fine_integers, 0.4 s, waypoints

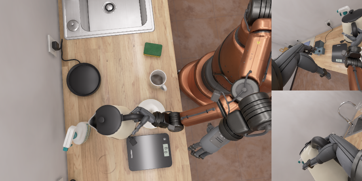R 690 -315 262, 90 -35 28, -39 -91 13, 26, tips 13 -11 103, 15 26 66, 5 30 59, -8 28 53. L 580 -105 430, 0 0 -100, -100 0 0, 81, tips 13 10 103, 18 -89 104, 3 -89 105, -11 -90 102. Camera 667 -303 1086, -11 -8 -99, -63 78 1
68985,-31484,26168,16720,-1963,21638,2619,1277,-1065,10316,1470,2648,6623,518,2979,5926,-786,2837,5318,58032,-10472,43013,22201,-22213,-15,8060,1260,1027,10332,1776,-8898,10428,336,-8947,10526,-1057,-9014,10208

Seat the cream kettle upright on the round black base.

65416,-47281,26871,17145,590,23367,2684,1251,-1032,10330,1413,2670,6639,545,3156,5359,-805,3116,4781,57920,-10483,43063,22205,-22226,2,8060,1260,1026,10333,1776,-8897,10428,336,-8946,10527,-1057,-9014,10208
